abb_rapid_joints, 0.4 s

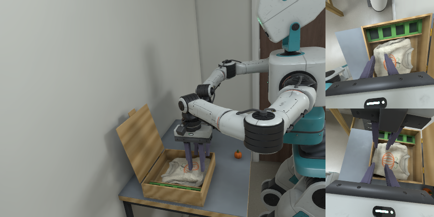R joints 90 -12 -95 74 -85 56 -8, 388 265 84, -2 50 -87, 100 4 0, 36. L joints 93 76 -92 117 -89 90 133, 383 357 78, -1 0 -100, 100 3 -1, 36. Torso joints 308. Base. Camera 120 1075 609, 43 -83 -34, -90 -41 -14
T_ROB_R: MoveAbsJ [90.2,-11.6,-94.6,74.0,-84.5,56.0,-7.9], vmax, fine, tool0;
T_ROB_R: g_MoveTo 36.3;
T_ROB_L: MoveAbsJ [92.8,76.1,-92.2,116.7,-88.9,90.4,132.6], vmax, fine, tool0;
T_ROB_L: g_MoveTo 36.0;
Set_torso [307.7];
Set_base [0.0,0.0,0.0];

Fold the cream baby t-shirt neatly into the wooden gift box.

T_ROB_R: MoveAbsJ [88.0,-13.0,-95.8,71.6,-85.1,55.0,-10.0], vmax, fine, tool0;
T_ROB_L: MoveAbsJ [90.6,76.4,-93.1,117.2,-90.9,87.7,133.8], vmax, fine, tool0;
Set_base [-0.1,0.1,0.0];
